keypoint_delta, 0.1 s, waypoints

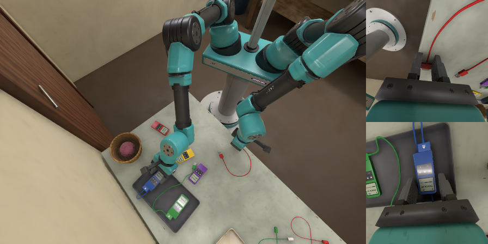R -122 779 124, -39 82 -42, -74 0 68, 49. L 237 793 262, 0 100 0, -70 0 -72, 25. Camera 805, -2 90 43, 100 3 0

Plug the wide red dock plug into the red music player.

R501487503517500484483500515 L500490499505500506491500492
